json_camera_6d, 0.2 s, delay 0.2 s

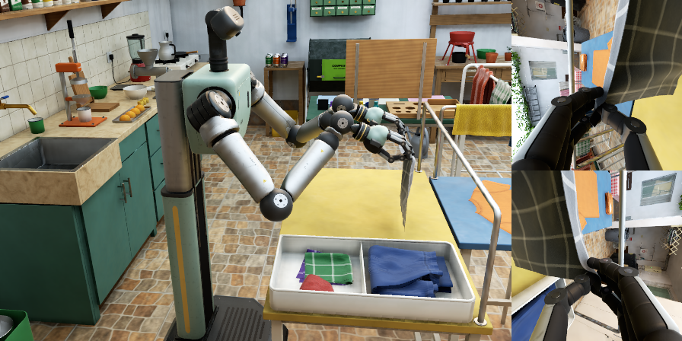R 486 -54 1570, 91 42 -1, 38 -83 -41, 0, tips 0 -9 145, 23 -4 144, 0 6 149, -23 -4 145. L 526 -139 1783, 91 42 -1, -38 82 42, 0, tips 0 6 146, 23 1 145, 0 -8 149, -23 2 145. Base. Camera 869, -4 -93 -37
{"right": {"position": [0.486, -0.054, 1.570], "rotation": [0.182, -0.370, 0.911, 0.383, -0.826, -0.413], "gripper": 0.000, "thumb": [0.000, -0.009, 0.145], "index": [0.023, -0.004, 0.144], "middle": [0.000, 0.006, 0.149], "ring": [-0.023, -0.004, 0.145]}, "left": {"position": [0.526, -0.139, 1.783], "rotation": [-0.181, 0.375, -0.909, -0.383, 0.824, 0.417], "gripper": 0.000, "thumb": [0.000, 0.006, 0.146], "index": [0.023, 0.001, 0.145], "middle": [0.000, -0.008, 0.149], "ring": [-0.023, 0.002, 0.145]}, "base": [0.000, 0.000, 0.000]}

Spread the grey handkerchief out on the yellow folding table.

{"right": {"position": [0.463, -0.022, 1.587], "rotation": [0.182, -0.371, 0.911, 0.417, -0.809, -0.413], "gripper": 0.000, "thumb": [0.000, 0.000, 0.142], "index": [0.023, -0.004, 0.145], "middle": [0.000, -0.005, 0.145], "ring": [-0.023, -0.004, 0.145]}, "left": {"position": [0.504, -0.108, 1.801], "rotation": [-0.174, 0.378, -0.909, -0.418, 0.808, 0.415], "gripper": 0.000, "thumb": [0.000, -0.005, 0.141], "index": [0.023, 0.001, 0.145], "middle": [0.000, 0.005, 0.144], "ring": [-0.023, 0.001, 0.145]}, "base": [0.000, 0.000, 0.000]}
